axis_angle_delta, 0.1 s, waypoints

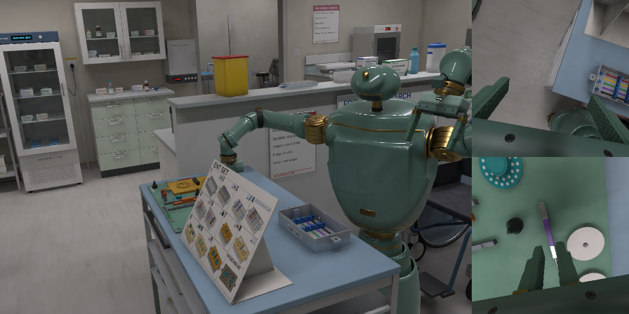R 352 -512 57, 0 0 -100, -86 51 0, 18. L 477 262 389, 41 -17 -90, -38 -93 1, 110. Base. Camera 1574 505 679, -75 -60 -29, -61 79 -5

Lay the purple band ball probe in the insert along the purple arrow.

right position: 0.0 0.0 -2.3
left position: 0.0 0.0 0.0
base: 0.0 0.0 0.1
